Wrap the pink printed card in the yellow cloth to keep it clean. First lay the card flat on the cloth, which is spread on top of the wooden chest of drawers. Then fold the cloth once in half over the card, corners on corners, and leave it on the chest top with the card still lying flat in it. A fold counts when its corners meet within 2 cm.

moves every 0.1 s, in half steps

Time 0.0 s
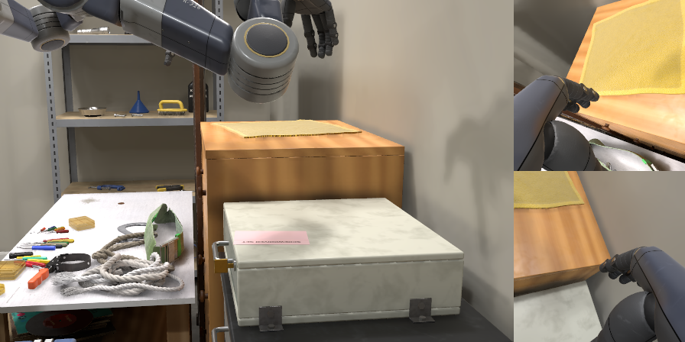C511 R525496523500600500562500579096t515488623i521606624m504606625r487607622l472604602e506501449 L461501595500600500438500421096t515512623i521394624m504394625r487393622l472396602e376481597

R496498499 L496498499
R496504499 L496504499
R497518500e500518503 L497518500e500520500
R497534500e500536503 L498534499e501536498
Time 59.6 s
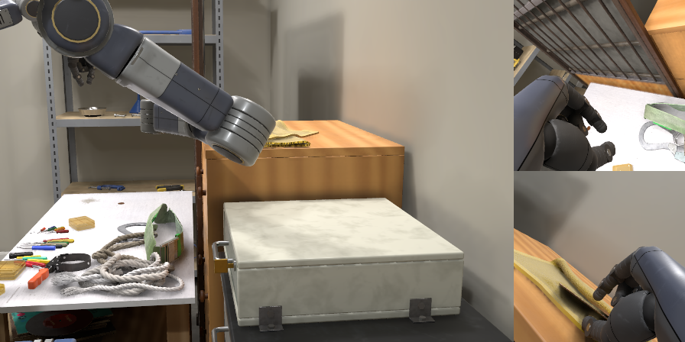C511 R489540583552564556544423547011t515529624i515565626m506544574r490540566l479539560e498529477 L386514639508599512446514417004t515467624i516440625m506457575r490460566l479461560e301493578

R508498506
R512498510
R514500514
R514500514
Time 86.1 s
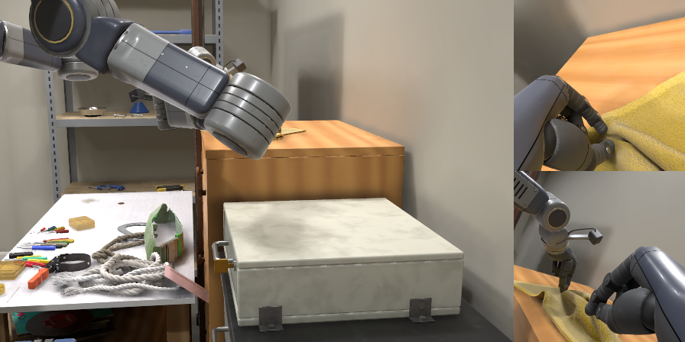C511 R479529561513558581533421551000t509549622i520543622m506544568r490541561l478540555e501518437 L505542636531595505438524426002t515465624i516441625m506457574r491459565l478461559e397499587

R514498493483502504500t502488502i500513504l500500502 L484468494t499507500i499494500
R514498493481502505500t502487502i500515503m500500502 L471458492t500505500
R516498493478504505500t502487502i500513502m500500504r500500502l500500502e532416521 L458456489t500506500i499493500e452482530
R518498494476504504500t501494501i499507501m500500504r500500502e530408520 L441458483500502500500
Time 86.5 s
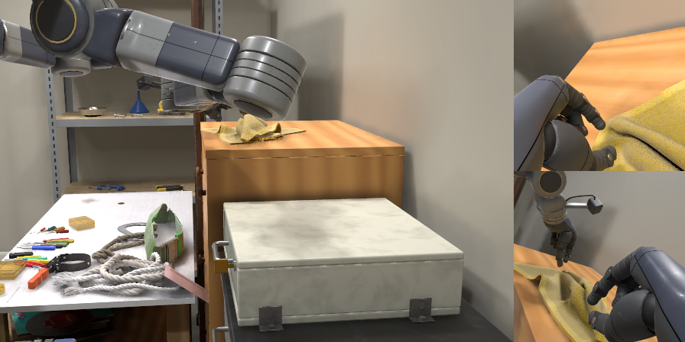C511 R484529559512570571538431562000t511536624i521558625m506544571r490541563l478540557e507504439 L499534634532595505438525426012t515472624i515435625m506456574r491460566l478461560e389497592

R518500494476502504500t501495500i498505500r500500502 L428468477502506501500t500504500i500495500
R518500494476502504500t502498500i498502500r500500502l501500501 L416482473502512501500
R518498494476502504500t502497500i498503500 L406496469502516501500
R518500494475500503500t502498500r500499501 L399506466503520503500e391520516
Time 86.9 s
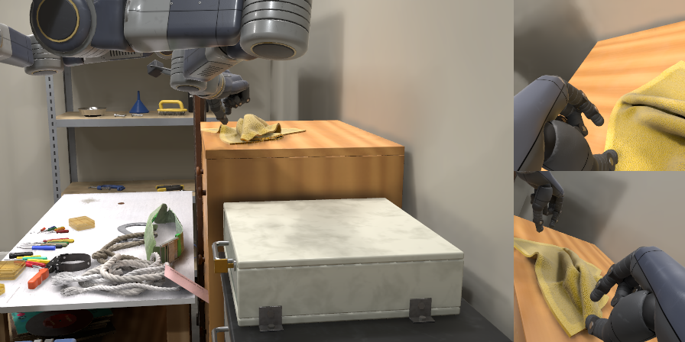C511 R488530558510582557540444573006t513532624i518562625m506544574r490541566l479540559e511485443 L482530629531595505432526431018t515476624i515430625m506456574r491460566l478461560e369498599

R515498494480500502500i498501500l500499501 L414510469503520503500e413514509
Rt501499500e499482502 L456506482
R500500497497500500500e502528494 L488502493
R505502497496500502500t501498500i499502500e501528496 L488502493500504503500
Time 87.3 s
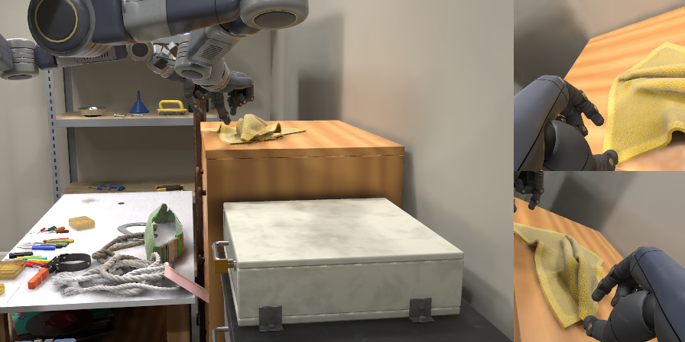C511 R490529557509587549541452577008t514530624i516563625m506544574r490540566l478539559e510478443 L470532625531595503426526438018t515476624i515430625m506456574r491460566l478461560e357500600

R515502494486502501500i499502500e500486503 L448508481503512503500
R514498493482500500500e495456512 L422510472504518501500
R503496497e498480506 L443504482
Re503520497
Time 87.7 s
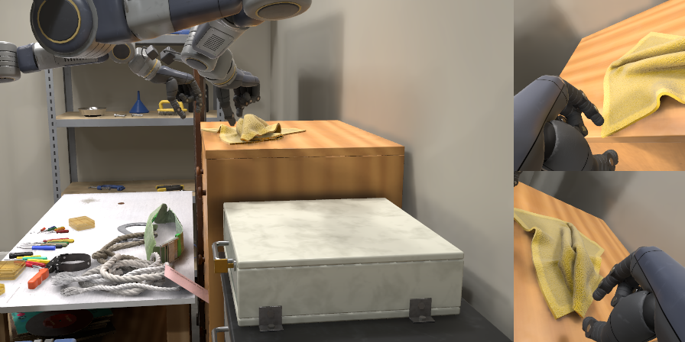C511 R493530556509591541541459582011t514529624i516565625m506544574r490540566l478539559e510474444 L460533621530595503421527445018t515476624i515430625m506457574r491460566l478461560e344502599

R501500498499502502500t500498500i499502500e504534498 L494502495499502502500
R514502496490500502500e502506501 L463508485500510503500
R518502494482500500500e499466514 L425512472503518503500
R507498495486500499500e500474513 L434506477503514500500
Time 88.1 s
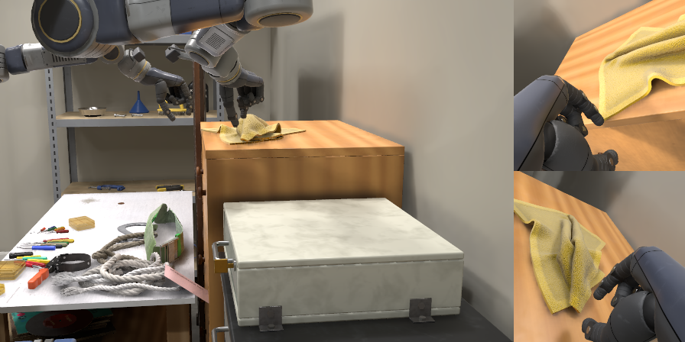C511 R495531555508594534542466584013t514527624i515567625m506544574r490540566l478539559e510475444 L451535617529596502417526451018t515476624i515430625m506457574r491460566l478461560e335503597

Re503516503 L469500490
Rt501500500e504536498
R510500498494500501500t501498500i500502500e503528503 L479504491502506501500
R519502495484498500500e501492511 L438510475504514501500
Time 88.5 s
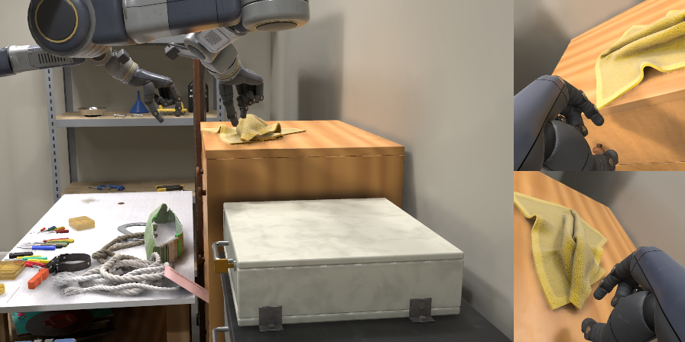C511 R496530555508595530542469586014t515526624i515567625m506544574r490540566l478539559e510479444 L445536616529596501415527455018t515476624i515430625m506457574r491460566l478461560e330504595

R518500494479498501500t500497500i500504500e499466520 L405516464504520501500
R514498493476498501500e501472521 L398518458504522501500
R512498495477498499500t500497500i500503500e503494521 L416528454506520499500
R515500494480498499500e505506519 L444542449504516498500
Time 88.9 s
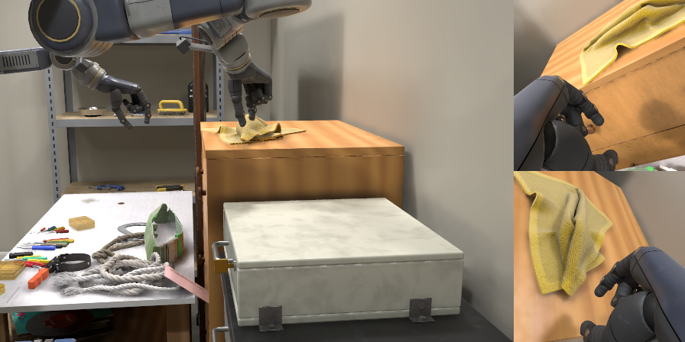C511 R499531553507599515541483590018t515524624i515570625m506544574r490540566l478539559e511475448 L427539609529596501410528467018t515476624i515430625m506457574r491460566l478461560e311508583

R517502496484498500500t500498500e504510517 L473554442503514497500
R513500497490498500500i500501500e503504513 L494560438504510495500
R505500497493498499500 L502568434505508497500
L503570433505508494500
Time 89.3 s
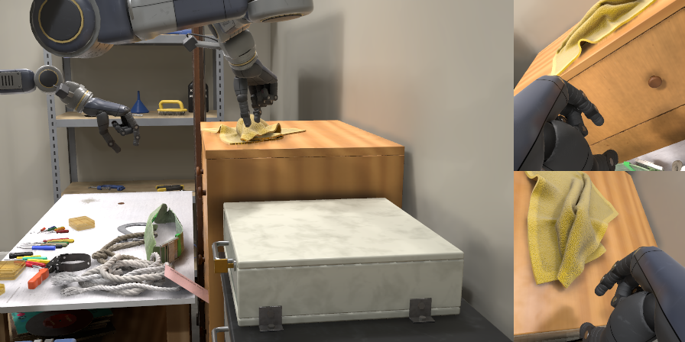C511 R502531552507600504539493592021t515522624i515572625m506544574r490540566l478539559e511475450 L423554594532595502408532477018t515476624i515430625m506457574r491460566l478461560e305518573

L503568433505508494500
L505568434504508495500
L505568434504508495500
L505570434505508494500
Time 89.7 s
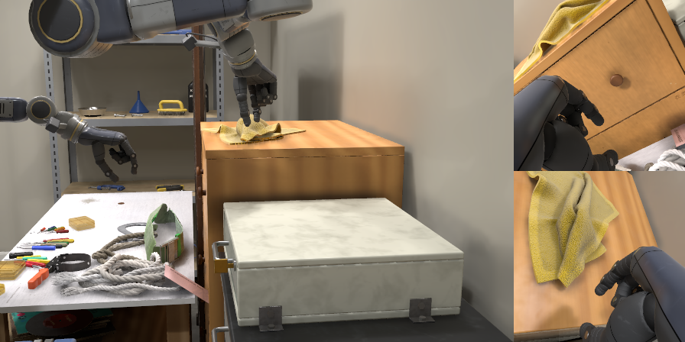C511 R502531552508600504539493592021t515522624i515572625m506544574r490540566l478539559e511475450 L424569580537593503408537484018t515476624i515430625m506457574r491460566l478461560e304529562

L505570434504508493500
L504570436502508494500
L504564439504506495500
L503558446504506495500
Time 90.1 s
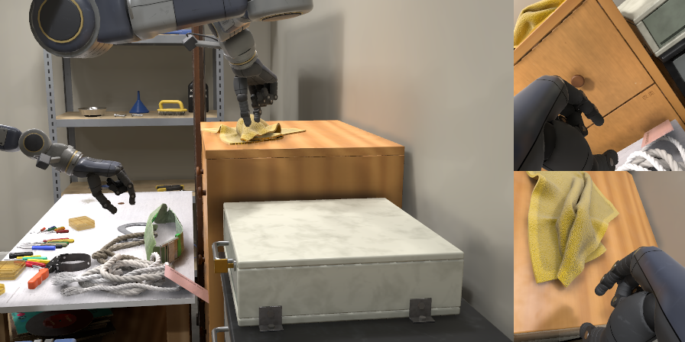C511 R502531552508600504539493592021t515522624i515572625m506544574r490540566l478539559e511475450 L425585566542591504410542491018t515476624i515430625m506457574r491460566l478461560e305535554

L503544458503506497500
L500530472
L500516484498502499500
hold
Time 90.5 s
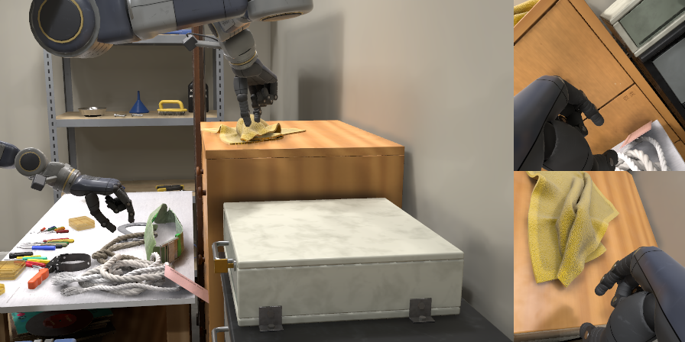C511 R502531552508600504539493592021t515522624i515572625m506544574r490540566l478539559e511475450 L426592559543590504410544493018t515476624i515430625m506457574r491460566l478461560e306537552

L497500497500500500500
L498498499
hold
hold
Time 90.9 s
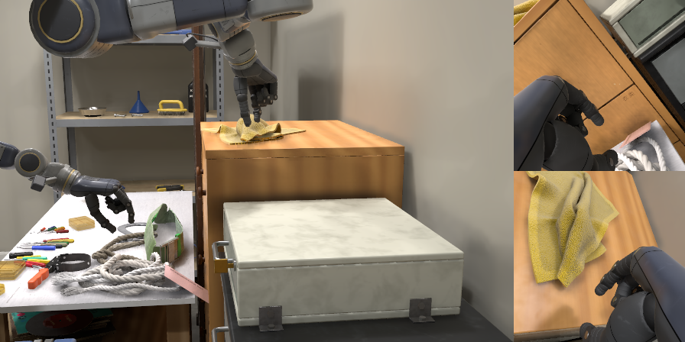C511 R502531552508600504539493592021t515522624i515572625m506544574r490540566l478539559e511475450 L426592559544590503410544494018t515476624i515430625m506457574r491460566l478461560e306537552

hold
R500500497 L501500498
hold
hold
hold
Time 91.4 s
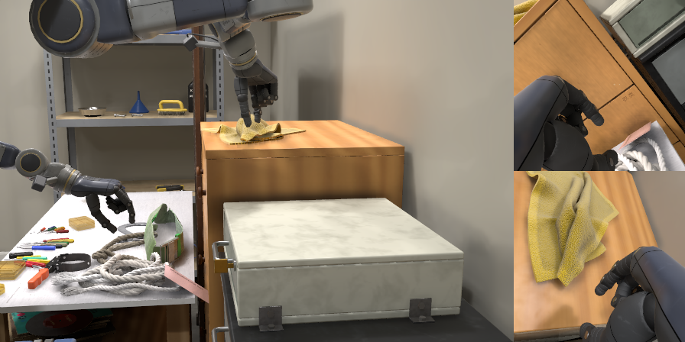C511 R502531552508600504539493592021t515522624i515572625m506544574r490540566l478539559e511475450 L427592559544590503410544494018t515476624i515430625m506457574r491460566l478461560e306538552

R498500506502486501500
R498502512502470501500
R499504517503456503500
R497504523505442504500
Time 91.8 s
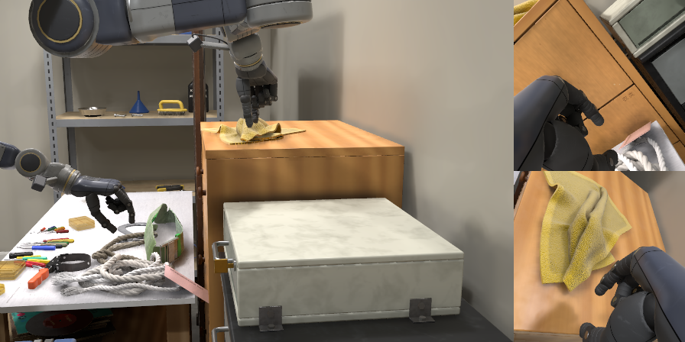C511 R502532554506600506524493597021t515522624i515572625m506544574r490540566l478539559e511479449 L427592559544590503410544494018t515476624i515430625m506457574r491460566l478461560e306537552

R497504526505436504500
R496504527503434503500t500499500i500501500
R496506527503434503500e503556547
R496506527503434503500e502542561
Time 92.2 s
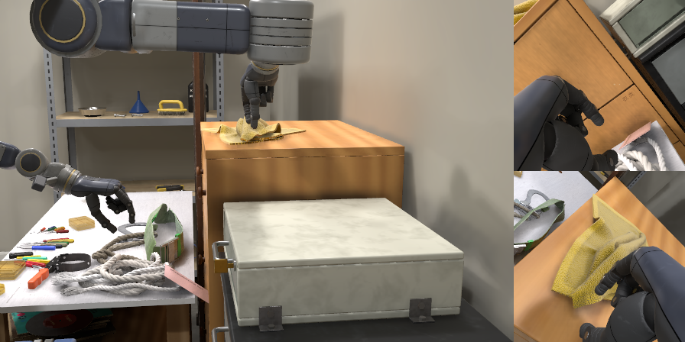C511 R501533561498600510471490595022t515521624i515573626m506544574r490540566l478539559e512492455 L427592559544590503410544493018t515476624i515430625m506457574r491460566l478461560e306537552

R497506526502436504500
R495508525502438504500
R496516517500454503500
R497528510500474500500
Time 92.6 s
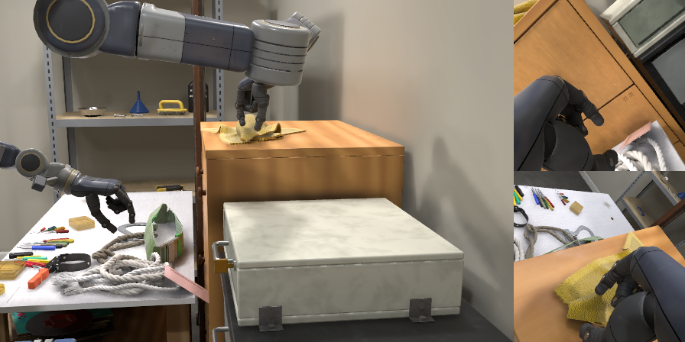C511 R501536567490599508434488574023t515521624i515573626m506544574r490540566l478539559e512498470 L427592559544590503410544493018t515476624i515430625m506457574r491460566l478461560e306538552

R499532502501488498500
R500532497e498510506
R500524497
R500514497
